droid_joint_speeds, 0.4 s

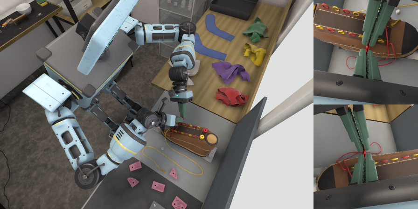R joints 103 29 -70 114 53 -63 -19, 547 20 136, 48 59 -66, 81 0 59, 2. L joints 118 43 -87 119 60 -51 -15, 549 56 133, 50 -54 -68, -81 -1 -59, 3. Torso joints 308. Base. Camera 652 -301 876, -29 40 -87, 84 54 -4

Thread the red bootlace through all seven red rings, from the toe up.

[0.00, 0.00, 0.00, 0.00, 0.00, 0.00, 0.00, 0.84, 0.00, 0.00, 0.00, 0.00, 0.00, 0.00, 0.00, 1.00, 0.000, 0.000, 0.000, 0.000]
